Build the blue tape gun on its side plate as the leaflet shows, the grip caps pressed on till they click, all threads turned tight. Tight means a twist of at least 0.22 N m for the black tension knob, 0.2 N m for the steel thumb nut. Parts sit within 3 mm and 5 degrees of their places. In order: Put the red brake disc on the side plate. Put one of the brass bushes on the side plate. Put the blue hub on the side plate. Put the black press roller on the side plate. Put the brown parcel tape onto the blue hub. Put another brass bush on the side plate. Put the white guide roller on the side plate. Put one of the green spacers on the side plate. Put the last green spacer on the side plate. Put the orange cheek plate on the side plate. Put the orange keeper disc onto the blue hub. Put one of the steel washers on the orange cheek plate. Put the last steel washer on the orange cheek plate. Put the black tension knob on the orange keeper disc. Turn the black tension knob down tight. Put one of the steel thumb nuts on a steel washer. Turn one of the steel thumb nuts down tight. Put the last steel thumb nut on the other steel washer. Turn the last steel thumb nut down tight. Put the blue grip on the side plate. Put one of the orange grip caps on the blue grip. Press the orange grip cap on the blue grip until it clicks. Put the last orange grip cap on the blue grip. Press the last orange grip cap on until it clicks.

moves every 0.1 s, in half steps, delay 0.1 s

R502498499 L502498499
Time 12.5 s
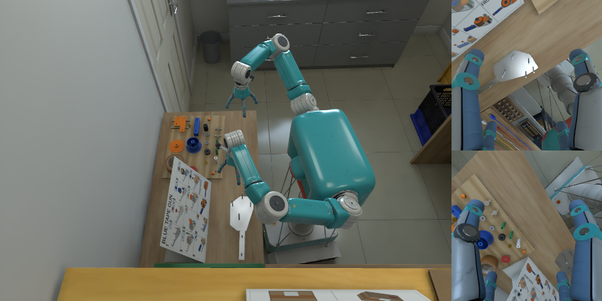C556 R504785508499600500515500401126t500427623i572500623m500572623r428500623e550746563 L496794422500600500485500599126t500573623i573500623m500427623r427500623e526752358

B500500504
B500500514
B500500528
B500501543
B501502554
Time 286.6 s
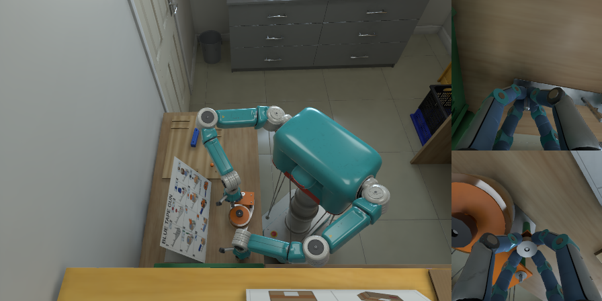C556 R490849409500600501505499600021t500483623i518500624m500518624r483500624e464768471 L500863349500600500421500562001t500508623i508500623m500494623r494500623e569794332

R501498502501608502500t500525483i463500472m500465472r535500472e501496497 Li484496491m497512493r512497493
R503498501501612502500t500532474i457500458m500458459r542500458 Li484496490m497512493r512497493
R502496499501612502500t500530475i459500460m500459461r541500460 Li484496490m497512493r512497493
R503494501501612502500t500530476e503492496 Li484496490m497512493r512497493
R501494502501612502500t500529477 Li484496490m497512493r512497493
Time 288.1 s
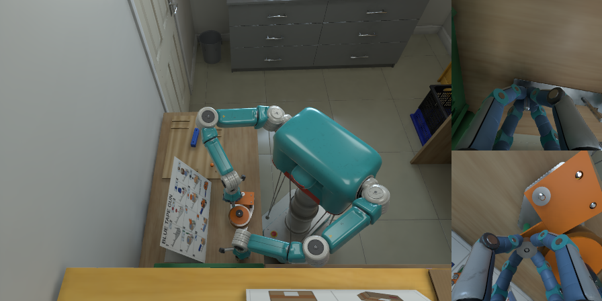C556 R490850409500600500501500400017t500485622i515500622m500515622r485500622e465766470 L500863349500600500421500562001t500508623i508500623m500494623r494500623e569794332

R501496502501608502500 Li484496490m497512493r512497493
R501494502501590502500 Li484496490m497512493r512497493
R501494502500572500500 Li484496490m497512493r512497493
R501494502500562500500 Li484496490m497512493r512497493
R503494501500560500500 Li484496490m497512493r512497493
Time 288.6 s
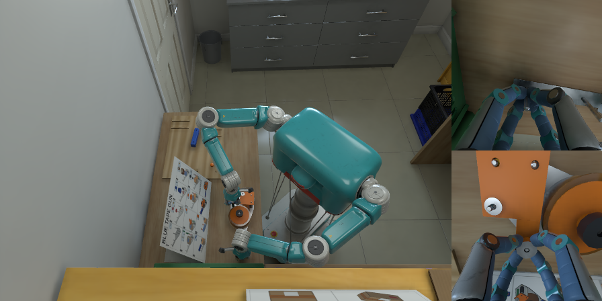C556 R490850409500600500426500433017t500485622i515500622m500515622r485500622e465765470 L500863349500600500421500562001t500508623i508500623m500494623r494500623e569794331

R503494501501560502500e503490494 Li484496490m497512493r512497493
R503494501501560502500 Li484496490m497512493r512497493
R500494500500558500500 Li484496490m497512493r512497493
R501496502500558500500 Li484496490m497512493r512497493
R501494502500560500500 Li484496490m497512493r512497493
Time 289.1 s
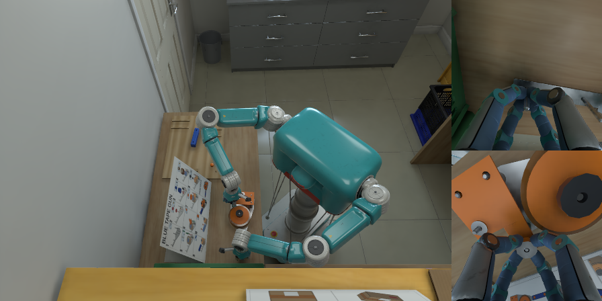C556 R490850409500600500402500482017t500485622i515500622m500515622r485500622e466764469 L500863349500600500421500562001t500508623i508500623m500494623r494500623e569794331

R503494501501560502500 Li484496490m497512493r512497493
R503494501501560502500e503490496 Li484496491m497512493r512497493
R501494502500558500500 Li484496490m497512493r512497493
R501494502500560500500 Li484496490m497512493r512497493
R501494502500558500500 Li484496490m497512493r512497493
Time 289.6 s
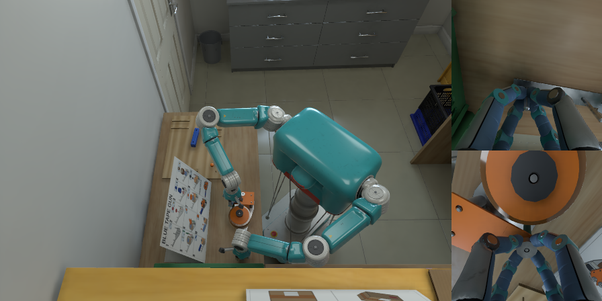C556 R490850409500600500406500535017t500485622i515500622m500515622r485500622e466763469 L500863349500600500421500562001t500508623i508500623m500494623r494500623e569794331

R501494502500544500500 Li484496490m497512493r512497493
R501494502500528500500 Li484496490m497512493r512497493
R501494502500522500500 Li484496490m497512493r512497493
R503496501500500500500 Li484496490m497512493r512497493
Li484496490m497512493r512497493
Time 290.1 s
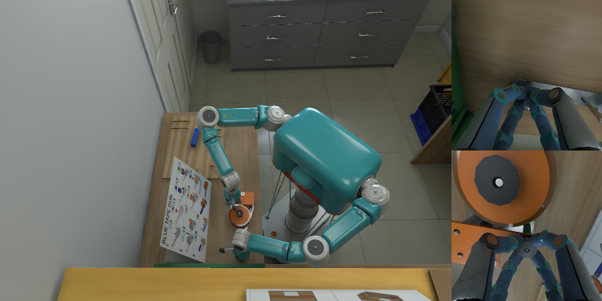C556 R490850409500600500422500562017t500485622i515500622m500515622r485500622e466763469 L500863349500600500421500562001t500508623i508500623m500494623r494500623e569794331

Li484496490m497512493r512497493
R501496502 Li484496490m497512493r512497493
Li484496490m497512493r512497493
Li484496490m497512493r512497493
R501496502500508500500 Li484496490m497512493r512497493
R501496502500522500500 Li484496491m497512493r512497493
R501496502500520500500 Li484496491m497512493r512497493
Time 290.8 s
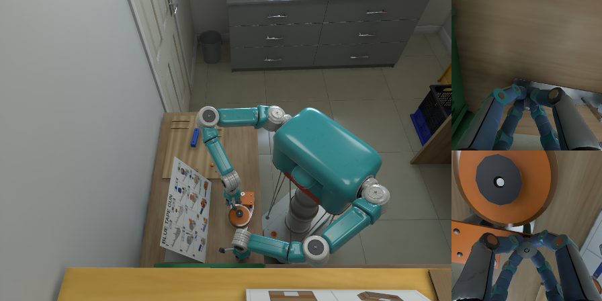C556 R490850409500600500422500562017t500485622i515500622m500515622r485500622e466764469 L500863349500600500421500562001t500508623i508500623m500494623r494500623e569794331

R501496502500510500500 Li484496490m497512493r512497493
Li484496490m497512493r512497493
Rt500529476i459500461 Li484496490m497512493r512497493
Rt500527479i462500466m499462466r538500466 Li484496490m497512493r512497493
Rt500514492i479500488m500479488r521500488 Li484496490m497512493r512497493
R501496502500500500500t500499500i500500501m500500501r500500501 Li484496490m497512493r512497493
Rt500498500i501500500m500501500r499500500 Li484496490m497512493r512497493
R503496501500502500500t500498500i502500500m500503500r498500500 Li484496490m497512493r512497493
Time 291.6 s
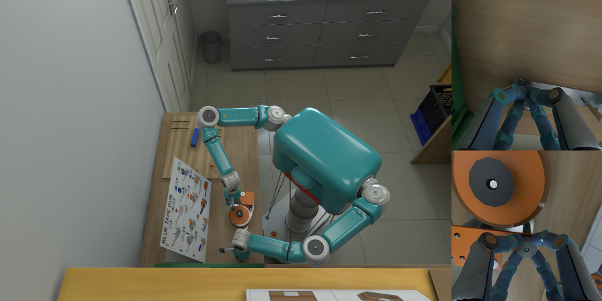C556 R490850409500600500425500567020t500483622i517500623m500517623r483500623e466764469 L500863349500600500421500562001t500508623i508500623m500494623r494500623e569794332

R502484504t500497500i503500499m500503499r497500499 Li484496490m497512493r512497493
R501464506500496500500t500493500i508500499m500508499r493500499 Li484496490m497512493r512497493
R493458526500486500500t500492500i508500499m500507500r493500500 Li484496490m497512493r512497493
R483466554500478500500t500495501i506500501 Li484496490m497512493r512497493
R476482580500472500500i503500501m500503501 Li484496490m497512493r512497493
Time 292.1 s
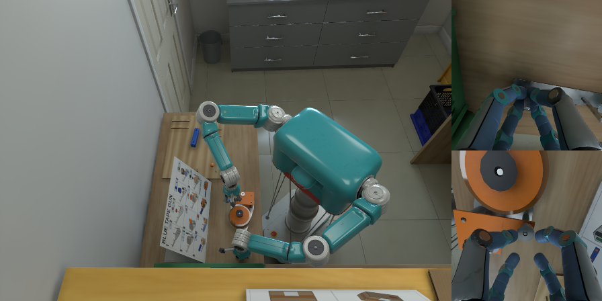C556 R489844413500600500421500562035t500475622i524500622m500524622r477500622e466761474 L500863349500600500421500562001t500508623i508500623m500494623r494500623e569794331

R473498595499468498500e506494601 Li484496490m497512493r512497493
R470506602499466498500 Li484496490m497512493r512497493
R468508603500464500500 Li484496490m497512493r512497493
R469508604500464500500 Li484496490m497512493r512497493
R470506602500466500500 Li484496490m497512493r512497493
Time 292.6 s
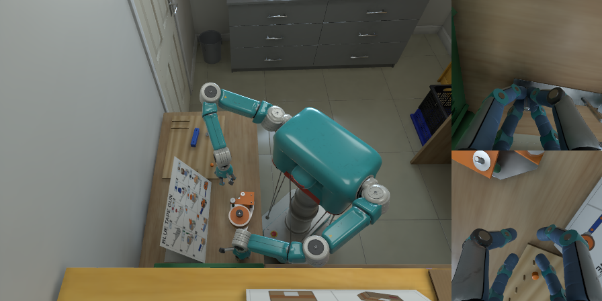C556 R480844439500600500406500535038t500474623i526500623m500525623r475500623e468760501 L500863349500600500421500562001t500508623i508500623m500494623r494500623e569794331

R470506602500466500500 Li484496490m497512493r512497493
R470508602500466500500 Li484496490m497512493r512497493
R470508602500464500500 Li484496490m497512493r512497493
R469508600500464500500 Li484496490m497512493r512497493
R467508601500464500500 Li484496490m497512493r512497493
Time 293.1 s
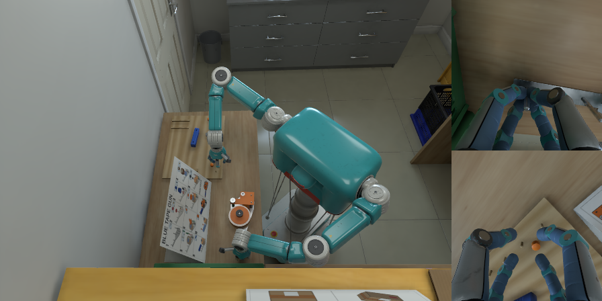C556 R471847467501600499400501504038t500474623i526500623m500525623r475500623e482762529 L500863349500600500421500562001t500508623i508500623m500494623r494500623e569794332

R468508603500464500500 Li484496490m497512493r512497493
R470508602500464500500 Li484496490m497512493r512497493
R467506601501464502500e560508545 Li484496490m497512493r512497493
R467506601501466502500 Li484496490m497512493r512497493
R467508601500464500500 Li484496490m497512493r512497493
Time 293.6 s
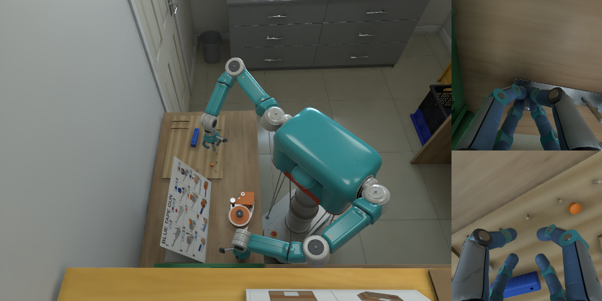C556 R462849495500600500404500471038t500474623i526500623m500525623r475500623e499763545 L500863349500600500421500562001t500508623i508500623m500494623r494500623e569794332

R471508596500466500500 Li484496490m497512493r512497493
R472508589500468500500 Li484496490m497512493r512497493
R476512578500472500500 Li484496490m497512493r512497493
R481520562500476500500e505508504 Li484496490m497512493r512497493
R488526542501480502500 Li484496490m497512493r512497493
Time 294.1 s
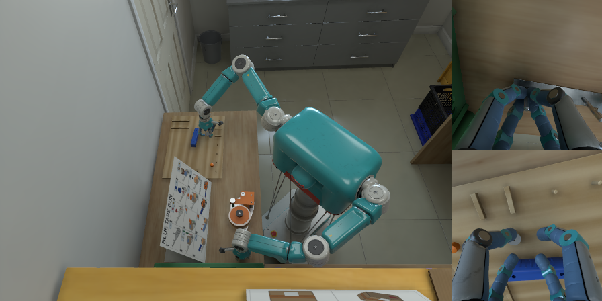C556 R454853518501600500416500446038t500474623i526500623m500525623r475500623e508764551 L500863349500600500421500562001t500508623i508500623m500494623r494500623e569794331

R493530522501484502500 Li484496490m497512493r512497493
R498522510 Li484496490m497512493r512497493
Li484496490m497512493r512497493
Li484496491m497512493r512497493
Li484496491m497512493r512497493
Li484496490m497512493r512497493
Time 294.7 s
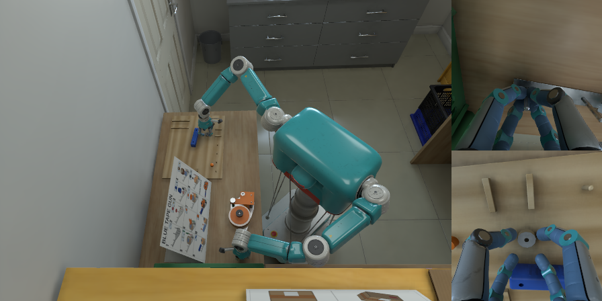C556 R453859523500600500421500438038t500474623i526500623m500525623r475500623e506765550 L500863349500600500421500562001t500508623i508500623m500494623r494500623e569794331

Li484496490m497512493r512497493
R500498500 Li484496490m497512493r512497493
R502500499 Li484496490m497512493r512497493
R502500499 Li484496490m497512493r512497493
Li484496490m497512493r512497493
Li484496490m497512493r512497493
Li484496490m497512493r512497493
R501500502 Li484496490m497512493r512497493
R501508502 Li484496490m497512493r512497493
R504516503 Li484496490m497512493r512497493
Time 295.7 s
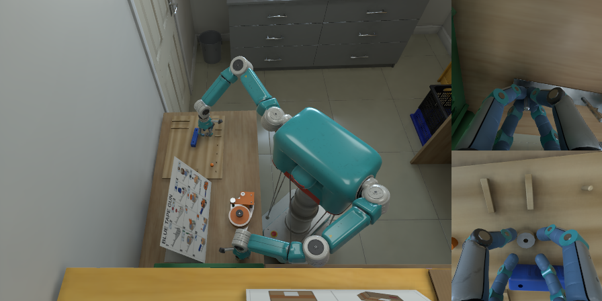C556 R453859523500600500421500438038t500474623i526500623m500525623r475500623e506765550 L500863349500600500421500562001t500508623i508500623m500494623r494500623e569794331

R504518503e486494491 Li484496490m497512493r512497493
R501514502e485492490 Li484496490m497512493r512497493
R500508500 Li484496490m497512493r512497493
Li484496490m497512493r512497493
Li484496490m497512493r512497493
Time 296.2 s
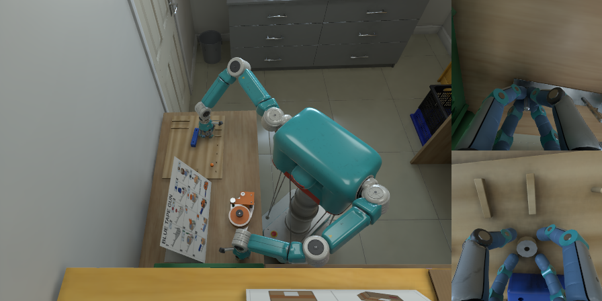C556 R453863523500600500421500438038t500474623i526500623m500525623r475500623e503764548 L500863349500600500421500562001t500508623i508500623m500494623r494500623e569794331

Li484496490m497512493r512497493
Rt500505500i495500500m500495500r504500500 Li484496490m497512493r512497493
Li484496490m497512493r512497493
Rt500505500i495500500m500495500r504500500 Li484496490m497512493r512497493
Rt500505500i494500500m500495500r504500500 Li484496490m497512493r512497493
Rt500505500i494500500m500495500r504500500 Li484496490m497512493r512497493
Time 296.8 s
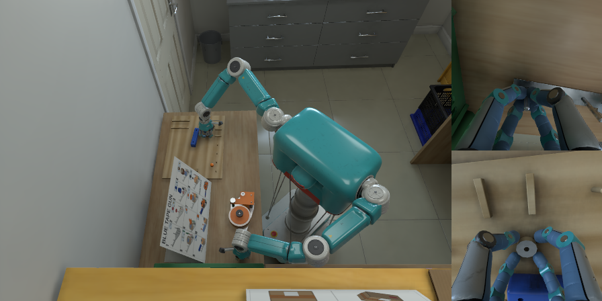C556 R453863523500600500421500438028t500479623i521500623m500521623r479500623e503764548 L500863349500600500421500562001t500508623i508500623m500494623r494500623e569794331

Rt500505500i494500500m500495500r504500500 Li484496490m497512493r512497493
Rt500502500i494500500m500497500r504500501 Li484496490m497512493r512497493
Ri498500499m500498499r501500500 Li484496490m497512493r512497493
Rt500507496i490500495m500490495r508500496 Li484496490m497512493r512497493
Rt500512494i483500491m500483492r515500492 Li484496490m497512493r512497493
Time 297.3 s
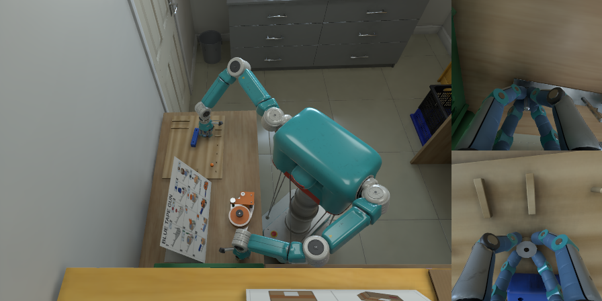C556 R453863523500600500421500438023t500482624i517500624m500518624r481500624e503764548 L500863349500600500421500562001t500508623i508500623m500494623r494500623e569794331

R501498502500498500500t500515492i479500488m500479489r520500489 Li484496490m497512493r512497493
Ri480500489r518500490 Li484496490m497512493r512497493
Rt500513493i481500489 Li484496490m497512493r512497493
Li484496490m497512493r512497493
R502490499500498500500 Li484496490m497512493r512497493
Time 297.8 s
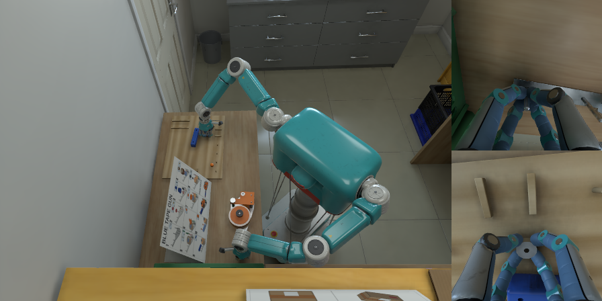C556 R453863523500600500422500438019t500484623i516500623m500517623r483500622e503764548 L500863349500600500421500562001t500508623i508500623m500494623r494500623e569794331

R503472496500486500500 Li484496490m497512493r512497493
R506456486498470501500 Li484496490m497512493r512497493
R515454460498444501500 Li484496490m497512493r512497493
R524460438500424500500 Li484496490m497512493r512497493
R526470425500414500500 Li484496490m497512493r512497493
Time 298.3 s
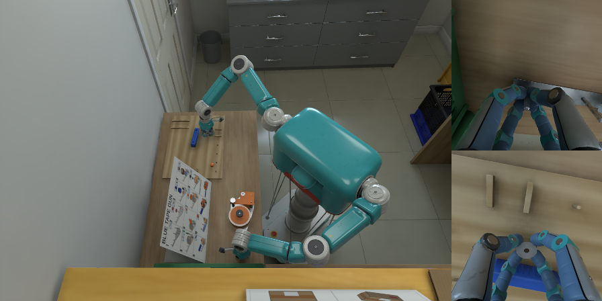C556 R455855517500600500445500416019t500484623i516500623m500517623r483500622e507763550 L500863349500600500421500562001t500508623i508500623m500494623r494500623e569794331

R528478420499410498500e483504493 Li484496490m497512493r512497493
R530484414499410498500e475506491 Li484496490m497512493r512497493
R530484414498412501500 Li484496490m497512493r512497493
R531486416498410501500 Li484496490m497512493r512497493
R531486416499410498500 Li484496490m497512493r512497493
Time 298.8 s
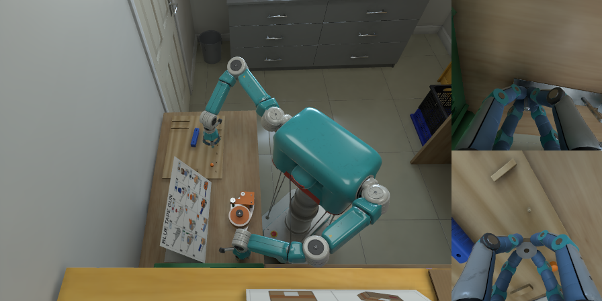C556 R463850494500600500525500403019t500484623i516500623m500517623r483500622e502763547 L500863349500600500421500562001t500508623i508500623m500494623r494500623e569794331

R532486418499412498500 Li484496490m497512493r512497493
R531484416497410499500 Li484496490m497512493r512497493
R531484416498410501500 Li484496490m497512493r512497493
R531484416498410501500 Li484496490m497512493r512497493
R531484416497410499500 Li484496490m497512493r512497493
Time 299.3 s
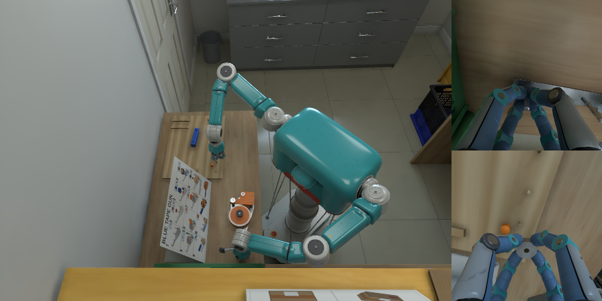C556 R471847471500600500589500455019t500484623i516500623m500517623r483500622e488763537 L500863349500600500421500562001t500508623i508500623m500494623r494500623e569794331

R532486418499412498500e445492429 Li484496491m497512493r512497493
R537486420500410500500e447488421 Li484496490m497512493r512497493
R542484421498410501500 Li484496490m497512493r512497493
R546484424498410501500 Li484496490m497512493r512497493
R547484426498410501500 Li484496490m497512493r512497493
